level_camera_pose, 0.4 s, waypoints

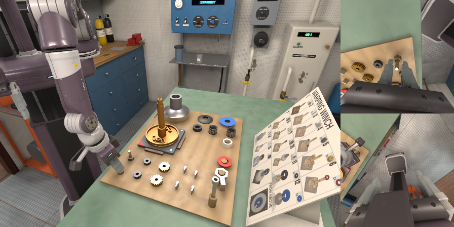R -439 255 400, 0 100 0, -87 0 -50, 94. L -201 495 459, 20 96 19, -69 1 72, 24. Base. Camera 548, -2 53 85, 100 3 0
R390564350500600500413500450094 L450624365520596519431501572024 B500500500

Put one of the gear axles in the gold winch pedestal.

L450624365520596519431500572000
